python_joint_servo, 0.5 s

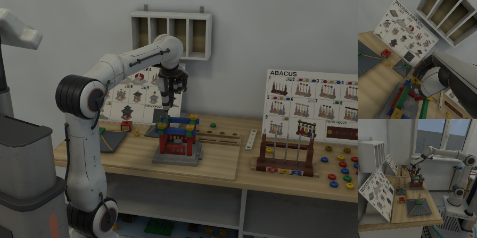R joints 0 -6 96 1 66 -49, 589 77 197, 3 1 -100, 90 43 3, 21, tips 22 47 176, 33 90 178, 9 89 178, -15 61 79, -31 60 72. Torso joints 185. Base. Camera -636 -694 751, 79 46 -39, 51 -86 1
arm.servo_j([0.006, -0.111, 1.673, 0.021, 1.145, -0.863])
arm.gripper.move(0.021)
arm.move_thumb(0.022, 0.047, 0.176)
arm.move_index(0.033, 0.090, 0.178)
arm.move_middle(0.009, 0.089, 0.178)
arm.move_ring(-0.015, 0.061, 0.079)
arm.move_little(-0.031, 0.060, 0.072)
torso.move(0.185)
base.move(0.000, 0.000, 0.000)

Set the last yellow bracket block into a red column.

arm.servo_j([0.004, -0.109, 1.674, 0.011, 1.146, -0.858])
arm.gripper.move(0.007)
arm.move_thumb(0.023, 0.058, 0.173)
arm.move_index(0.033, 0.084, 0.177)
arm.move_middle(0.009, 0.083, 0.175)
arm.move_little(-0.030, 0.059, 0.073)
